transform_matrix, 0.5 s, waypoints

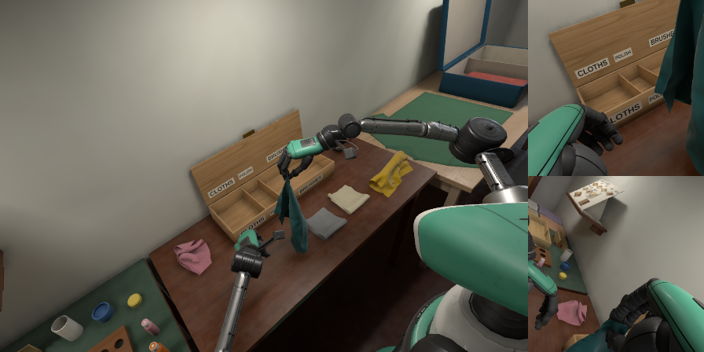R 575 -50 1154, 25 35 -90, 51 75 43, 0, tips 16 45 122, 21 57 125, 5 56 124, -12 53 122, -27 55 109. L 558 103 964, 6 -40 -92, -98 16 -14, 38, tips 15 -20 124, 21 -73 125, 4 -73 125, -12 -73 122, -28 -76 109. Base. Camera 97 329 1692, 65 -40 -65, -62 -77 -15
right matrix: -0.823 0.509 0.250 0.575 0.568 0.746 0.349 -0.050 -0.009 0.430 -0.903 1.154; gripper: 0.000; thumb: 0.016 0.045 0.122; index: 0.021 0.057 0.125; middle: 0.005 0.056 0.124; ring: -0.012 0.053 0.122; little: -0.027 0.055 0.109
left matrix: -0.202 -0.977 0.063 0.558 -0.903 0.161 -0.398 0.103 0.379 -0.138 -0.915 0.964; gripper: 0.038; thumb: 0.015 -0.020 0.124; index: 0.021 -0.073 0.125; middle: 0.004 -0.073 0.125; ring: -0.012 -0.073 0.122; little: -0.028 -0.076 0.109
base: 0.000 0.000 0.000

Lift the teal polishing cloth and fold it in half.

right matrix: -0.823 0.510 0.250 0.575 0.568 0.745 0.349 -0.050 -0.009 0.430 -0.903 1.154; thumb: 0.017 0.057 0.116; index: 0.020 0.048 0.121; middle: 0.005 0.053 0.122; ring: -0.012 0.054 0.122
left matrix: 0.091 -0.980 0.175 0.569 -0.694 -0.188 -0.695 0.072 0.714 -0.059 -0.698 0.979; gripper: 0.035; thumb: 0.015 -0.023 0.124; index: 0.021 -0.071 0.125; middle: 0.004 -0.071 0.125; ring: -0.012 -0.072 0.122; little: -0.028 -0.074 0.109
